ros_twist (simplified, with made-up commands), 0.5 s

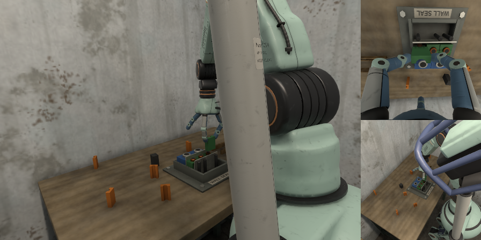R 348 -145 132, -1 5 -100, 48 88 4, 97, tips 0 -29 146, 25 15 148, -97 56 127. Base. Camera -226 421 397, 77 -59 -24, -62 -78 -6

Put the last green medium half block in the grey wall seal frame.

twist: {linear: {x: 0.002, y: -0.001, z: -0.050}, angular: {x: 0.01, y: 0.00, z: 0.00}}
gripper: {position: 0.083}
thumb: {thumb_x: 0.000, thumb_y: 0.000, thumb_z: 0.000}
index: {index_x: 0.000, index_y: 0.000, index_z: 0.000}
middle: {middle_x: 0.000, middle_y: 0.000, middle_z: 0.000}
cmd_vel: {linear: {x: 0.000, y: 0.000}, angular: {z: 0.000}}
